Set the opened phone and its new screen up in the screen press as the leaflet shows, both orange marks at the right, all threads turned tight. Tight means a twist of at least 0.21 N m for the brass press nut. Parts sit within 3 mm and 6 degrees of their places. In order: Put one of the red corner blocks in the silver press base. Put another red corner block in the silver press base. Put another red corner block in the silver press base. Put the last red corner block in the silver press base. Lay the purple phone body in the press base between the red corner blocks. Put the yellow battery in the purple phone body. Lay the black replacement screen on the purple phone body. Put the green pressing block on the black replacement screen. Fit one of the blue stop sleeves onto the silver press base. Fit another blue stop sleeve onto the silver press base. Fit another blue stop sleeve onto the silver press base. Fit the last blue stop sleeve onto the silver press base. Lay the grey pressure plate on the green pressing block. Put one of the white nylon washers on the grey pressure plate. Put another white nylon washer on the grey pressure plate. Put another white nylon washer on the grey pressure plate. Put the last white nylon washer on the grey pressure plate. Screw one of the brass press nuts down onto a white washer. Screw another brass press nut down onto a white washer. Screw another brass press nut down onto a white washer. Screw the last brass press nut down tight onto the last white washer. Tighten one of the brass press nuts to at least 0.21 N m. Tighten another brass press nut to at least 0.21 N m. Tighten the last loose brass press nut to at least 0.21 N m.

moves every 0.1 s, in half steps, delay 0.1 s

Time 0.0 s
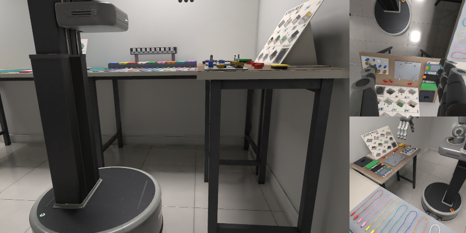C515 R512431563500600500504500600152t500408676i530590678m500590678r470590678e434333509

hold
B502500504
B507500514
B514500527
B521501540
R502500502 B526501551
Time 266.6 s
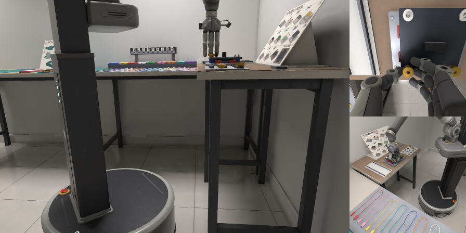C515 R545501579500600501476501403024t500477676i530515676m500524679r470516676e479362557

R498502496498610502500e476516537
R498502496500610500500
R496502496500610500500
R496502498498608502500
R496502498498576502500
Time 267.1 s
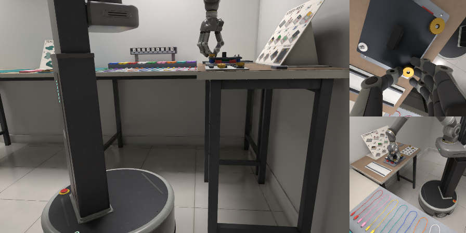C515 R545501579500600501403501474024t500477676i530515676m500524679r470516676e471366567

R496502498500530500500
R496502498500506500500
hold
Rt500508497m500491497
Rt500504499m500496499
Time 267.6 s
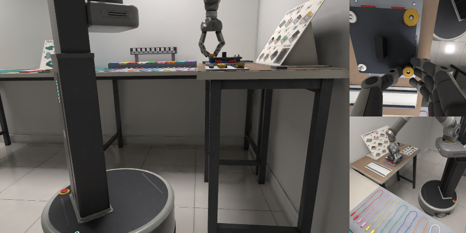C515 R545501579501600501400501509024t500477676i530515676m500524679r470516676e468369572

R496502498500496502500t500499500m500501500
R496500498500486502500t500498500i500502500m500502500r500502500e500502502
R496498498500472500500t500497500i500504500m500503500r500504500
R498498500500444500500t500497500i500505500m500504500r500505500
R500498498498412500500t500494500i500510501m500505500r500510501
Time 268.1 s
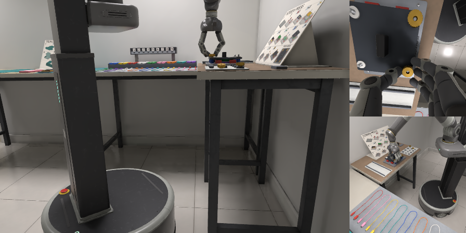C515 R545501579500600501400500498029t500473676i530517676m500526679r470517676e468369571

R500500498500394500500t500494499i500510501m500503499r500509501
R500500500500390500500t500496499i500508501r500507501
R500498500500390500500t500499500i500505501r500504501
R500500500500390500500
R502500498500390500500e531484456
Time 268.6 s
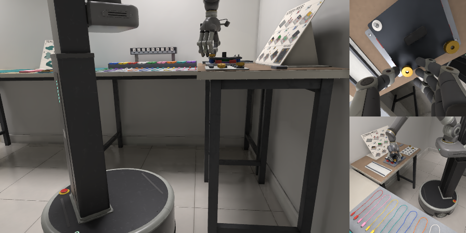C515 R545501578500600500445500416039t500467676i530528677m500530678r470528677e475363562

R502498498500390500500m500499500r500501500
R502498500500390500500
R500500502500390500500
R500500502500390500500
R502500500500390502500
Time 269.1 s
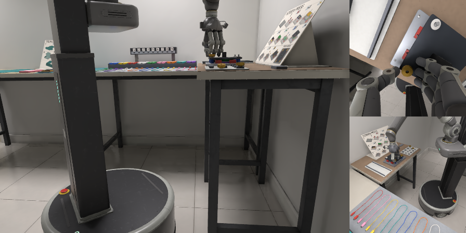C515 R545500579500600500547500412038t500468676i530529678m500529678r470529678e482360551

R500500500500392502500
R500500500500392500500
R500500500500390500500
R500498500500390500500
R500500500500390500500
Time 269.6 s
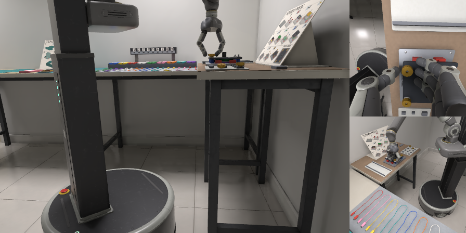C515 R545500579500600499600500499038t500468676i530529678m500529678r470529678e488359542

R500500500500390500500
R500500500500390502500
R498500500500390502500
R498500500500392500500
R498500500500392500500
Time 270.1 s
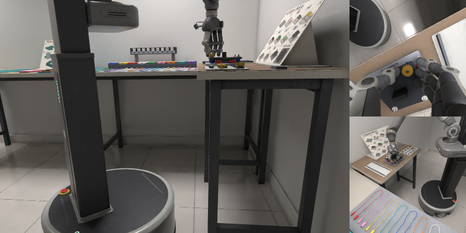C515 R545500579500600500549500587038t500468676i530529678m500529678r470529678e494360532

R500500500500390500500
R500500500500390500500e524512461
R498500500500392500500
R500500498500394500500
R500500500500394500500
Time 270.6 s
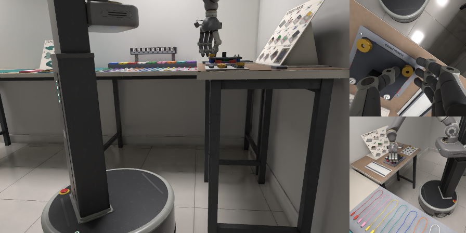C515 R545500579500600500448500585038t500468676i530529678m500529678r470529678e500363523

R498500500500396500500
R500500498500396500500
R500500498500396500500
R498502498500396500500e531532454
R498504500500392500500e550558425
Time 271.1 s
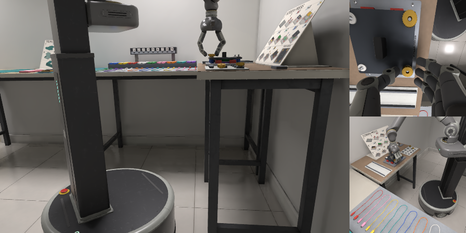C515 R545500579500600501400500500038t500468676i530529678m500529678r470529678e505366515

R502502498500412500500e548562429
R504500498500458500500
R500500502500490500500
hold
hold
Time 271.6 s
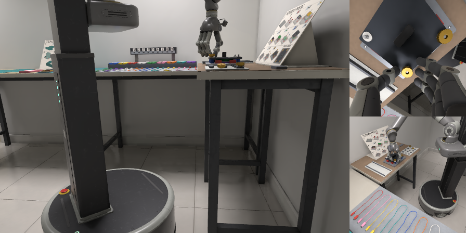C515 R545501578500600500418500442038t500468676i530529678m500529678r470529678e513376502

Rt500508500i500493500m500493500r500493500
Rt500502499i500500501m500499500r500499500
R500500500500502500500t500509497i500496499m500496499r500496499
R500500500500506500500t500505500i500495500m500495500r500496500
R500500500500520500500t500499500i500495500m500496500
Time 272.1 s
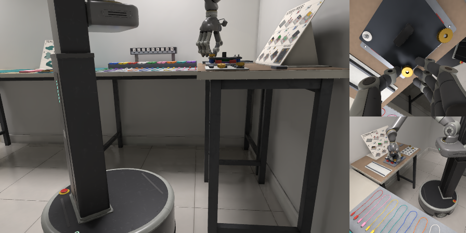C515 R545501578500600500418500443031t500472675i530527678m500526678r470526678e513376502

R498500500500538500500t500497501m500501501r500497501
R498502500500570500500i500496500r500496500e476466541
R498502500500596500500t500508498i500497499m500496499r500498499e451440577
R500498502500604500500t500517494i500493497m500491497r500494497e454448573
R500498502500606500500t500524491i500491496m500487496r500491496
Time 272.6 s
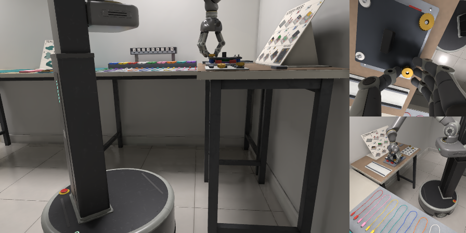C515 R545501578500600500400500492029t500472675i530520678m500524678r470520678e508369511

R500498498500606500500
R498498500500604500500t500519493i500495499m500486496r500495499
R496500502500606500500t500516494m500483495
R496500504500608500500t500515495
R496500504500608500500t500513496i500501501m500484496r500500501
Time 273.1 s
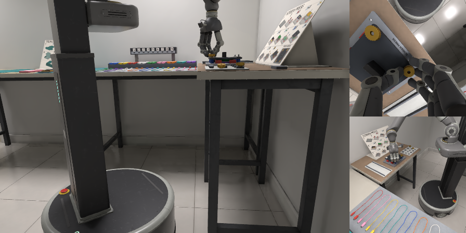C515 R545501578500600500441500581023t500479674i530511674m500525678r470512674e501363522

R498500504500610500500t500512496m500485496r500501501
R500500504500610500500t500511496i500502501m500486496r500502501
R500500504500608500500t500510496i500503501m500488496r500503501
R502500504500608500500t500509497
R502500504500610500500t500508497
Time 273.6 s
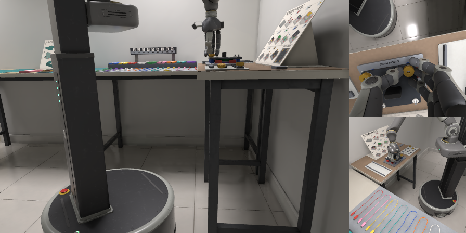C515 R545501578500600500542500591024t500478675i530512675m500525679r470513675e495360531

R504500502500610500500m500489497r500502500
R504502502500610500500
R504502500500608500500t500510496
R502500498500608500500t500512496r500499500
R502502498500610500500e482502527
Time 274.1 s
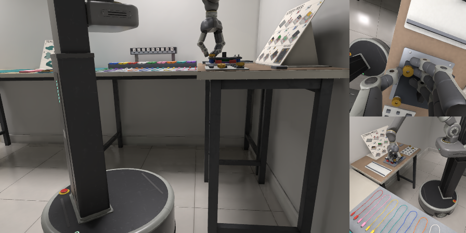C515 R545501579500600500600500507024t500476675i530514676m500523678r470516676e489360541

R502502498500610500500t500513496i500499500m500489497r500498500
R502500498500610500500
R502502496498608500500t500512496
R502502496498608500500t500511496
R502502496500610500500i500501500r500501500
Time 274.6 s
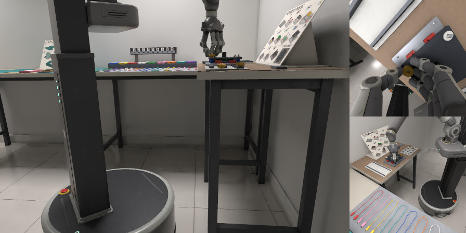C515 R545501579500600500555500416024t500477675i530513676m500524679r470514676e483360549

R500502494500610500500t500510497m500489497
R500502494500610500500t500509497
R498502494498610502500
R498502496498608502500e480516537
R498504496500608500500m500490497
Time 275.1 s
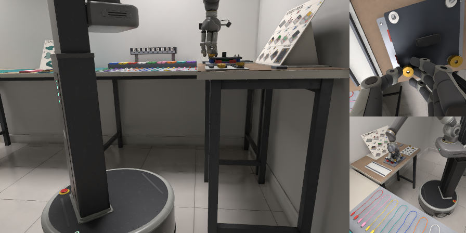C515 R545501579500600501453501412024t500476676i530514676m500523679r470515676e476363560

R496502496500610500500
R496502498500610502500m500489496
R496504498500606502500
R496502498498572502500
R496502498498526500500
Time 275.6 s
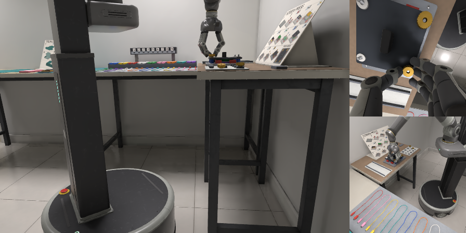C515 R545501579500600501400500497024t500476676i530514676m500523679r470515676e469368571

R498502498500504500500
hold
Rt500509497m500491497
Rt500504499m500496499
R496500498t500499500m500501500
R496498498t500498500i500502500m500502500r500502500e491506510
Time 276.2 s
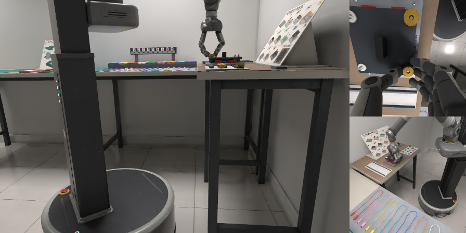C515 R545501579500600501400500509025t500476676i530514676m500524679r470515676e468370572

R498496498t500497500i500504500m500503500r500504500e489510515
R498484496500494500500t500496500i500505500m500504500r500505500e485502509
R501468490500486500500t500494499i500511501m500505499r500510501e484492501
R504468468500460500500t500495500i500511502r500510502e499476480
R507482442500430500500t500497500m500501500r500508502e523462453
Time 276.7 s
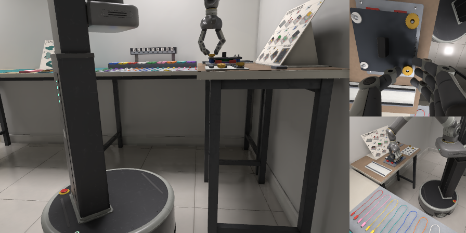C515 R545497578500600501400500504034t500471676i530520676m500528679r470521676e465370574

R510494426500410500500i500505501r500505501e538458436
R511498420498402500500e542462428
R508500422498400500500
R508502422500400500500
R509502420500400500500
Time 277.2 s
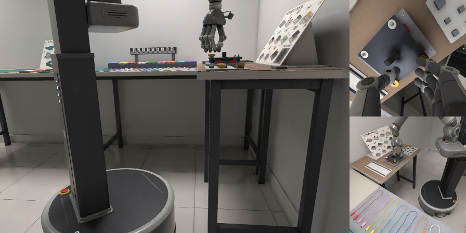C515 R547495558500600500431500428038t500468676i530529678m500530679r470529678e474359557

R509502420500400500500
R508502422500400500500
R510502424498404500500
R508502424498406500500
R508502426500404502500
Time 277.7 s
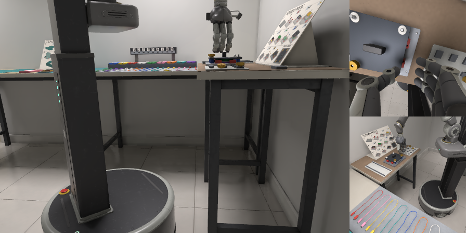C515 R550496536500600500519500402038t500468676i530529678m500530679r470529678e483353537

R508502424500404500500
R510502424500404500500
R508502426500406500500
R508502426500406500500
R508502424500406500500
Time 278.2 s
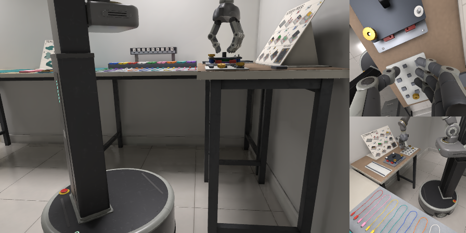C515 R552496516500600500590500457038t500468676i530529678m500529679r470529678e488352518

R508502424500404500500
R508504424498404500500
R508504424498404500500
R508502426500406500500
R508502426500408500500
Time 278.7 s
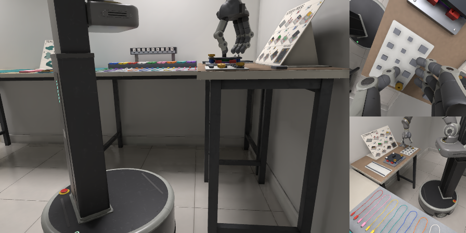C515 R555497495500600500589500546038t500468676i530529678m500529679r470529678e491352499

R508502428500408500500
R506504430500410500500
R506508432500416500500
R507516450500438500500
R503524474498464500500
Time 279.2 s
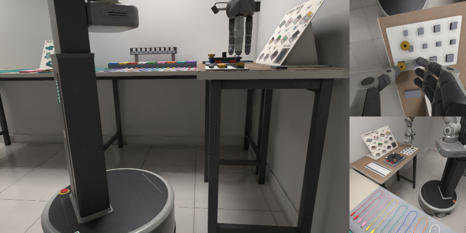C515 R557498475500600500522500598038t500468676i530529678m500529679r470529678e490356481

R500516492498484500500
hold
hold
R500500500
hold
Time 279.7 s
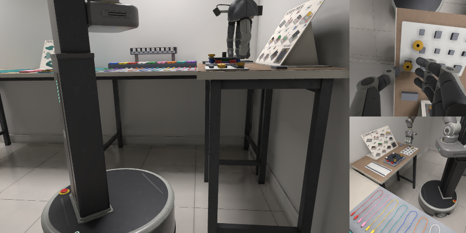C515 R557501471500600500505500600038t500468676i530529678m500529679r470529678e492358478

hold
hold
R500514500
R500528502
R500534502502502500500
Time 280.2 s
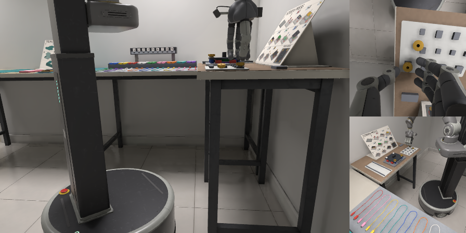C515 R557504471500600500505500600038t500468676i530529678m500529679r470529678e493359477

R500530502
R498518500500500498500
hold
hold
R500498500
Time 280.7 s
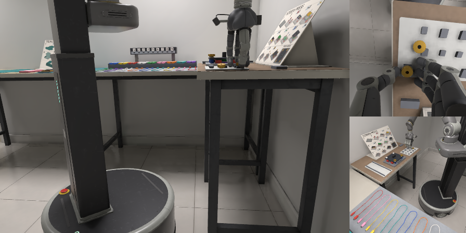C515 R557509471501600500506500600038t500468676i530529678m500529679r470529678e496362476

Rt500504500i500497500m500495499r500496500
Rt500511500i500490500m500494499r500489500
hold
Rt500505500i500496500m500495500r500495500
Rt500501500i500501500m500499500r500501500
Rt500504498i500500499m500497499r500500499
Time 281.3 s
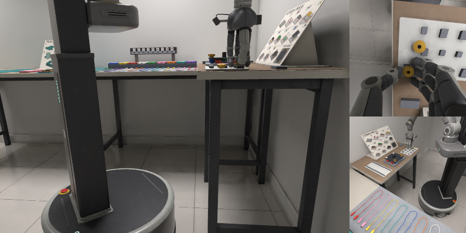C515 R557509471501600500506500600027t500476676i530521678m500526678r470520678e496362476

Rt500509497i500497499m500495498r500497499
Rt500511496i500495499m500493498r500495499
R500498500m500492498r500496499
R500482502i500497499m500490497r500497499
R503464512500496500500i500498500m500488497
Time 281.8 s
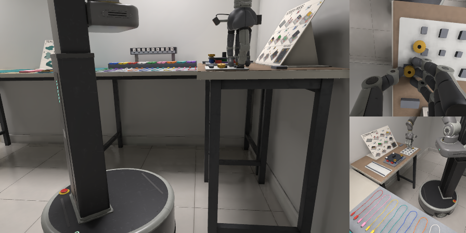C515 R557509471501600500506500600025t500479675i530518677m500527679r470517677e495362476

R510458543500482500500r500498500
R518462577500470500500i500499500
R524474602500462500500
R526482610498458502500
R525484614500456502500
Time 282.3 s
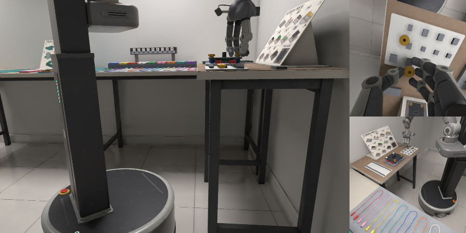C515 R561499487501600501485499599025t500479675i530516676m500527679r470514676e493357483

R527484614500456500500
R525486614500456498500
R525486616502456500500
R526484614502456500500
R528486612500456500500
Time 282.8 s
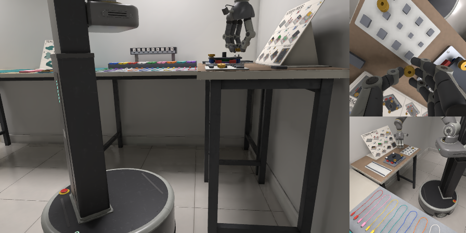C515 R568495518500600500445500584025t500479675i530516676m500527679r470514676e499360494

R526490608500458498500
R520498597500462498500
R514512563502474500500
R508524531502488500500t500507498i500499500m500487496
R504518508
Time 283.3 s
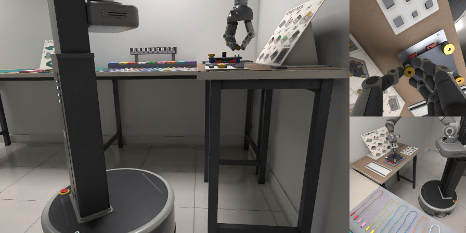C515 R574494545500600500419500559025t500479675i530516676m500527679r470514676e506366504

hold
hold
R498500500500500500500
R500500500
hold
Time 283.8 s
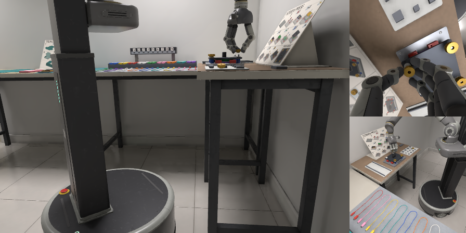C515 R574497546500600501418500558025t500479675i530515676m500527678r470514676e507368505

hold
hold
R502502498
R504504496
R504506494
R502506496
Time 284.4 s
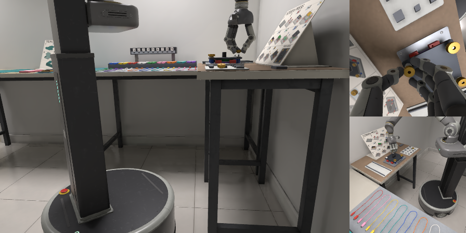C515 R575497546500600501418500558025t500479675i530515676m500527678r470514676e507368505

R500506500
R500506500
R500508500
R500508500
R500506500
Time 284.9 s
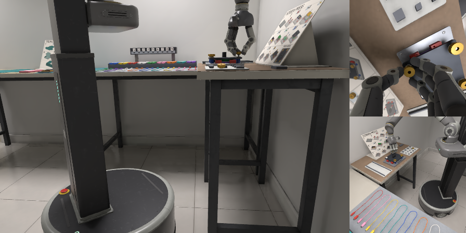C515 R575499546500600501418499558025t500479675i530515676m500527678r470514676e508369505

hold
hold
R500500498500514500500
R500502498500536500500
R498500498500566500500
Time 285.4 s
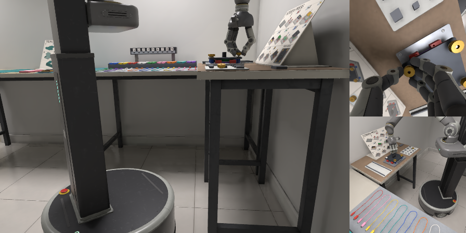C515 R575500546500600501423499564025t500479675i530515676m500527678r470514676e508370505

R498500498500592500500
R496502498500602500500
R496500498500606500500
R496500500498610502500
R496502500498610502500
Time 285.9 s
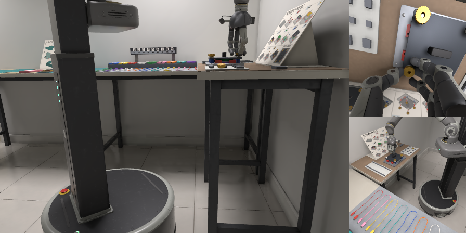C515 R574500545500600501504499600025t500479675i530515676m500526678r470514676e506367512

R496502500500610500500
R496500502500608500500
R496500502500608502500
R498502502500608502500
R498500504498608500500
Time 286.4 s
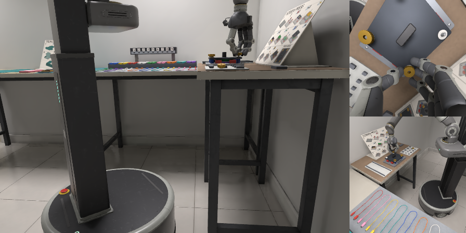C515 R573500546500600501589500545025t500479675i530515676m500526678r470514676e503366523

R498500504498608500500
R500502504500610500500e492504534
R500502504500610500500
R502500502500608500500
R502502504500608500500
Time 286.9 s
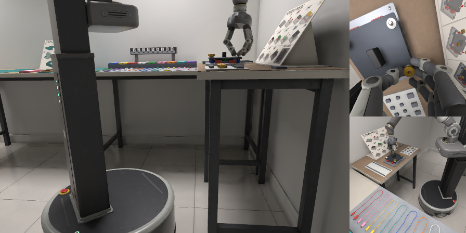C515 R573500546500600500583500445025t500479675i530515676m500526678r470514676e500366534

R502502502500608500500
R504500502500608500500
R504502500500608500500
R504502500500608500500
R504500500500610500500
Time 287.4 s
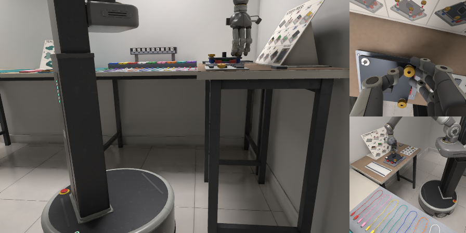C515 R574500547500600500493500400024t500479675i530515676m500526678r470514676e497370546

R504502498500610500500
R502502498500608498500
R502502496500608498500
R502502496500608500500
R502502496500608500500
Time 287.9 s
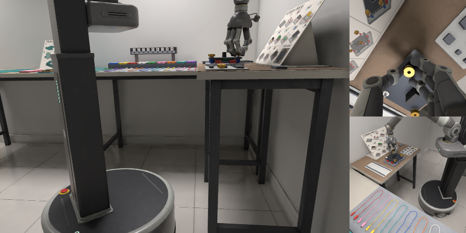C515 R575500547500600500410500457024t500479675i530515676m500526678r470514676e493376558

R500502496500608500500
R500502496500604500500t500507498m500487496
R500502496500566500500
R500502498500522500500
hold
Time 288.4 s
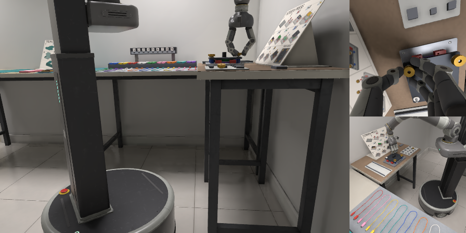C515 R575500546500600500407500537025t500478676i530515676m500526678r470514676e491385568

hold
Rt500504499m500493498
R498500500500496500500t500501500m500499500
R496500500500484500500t500499500i500502500m500501500r500502500
R496498500500466500500t500497500i500503500m500503500r500503500
R494498502500434500500t500496500i500505500m500504500r500505500
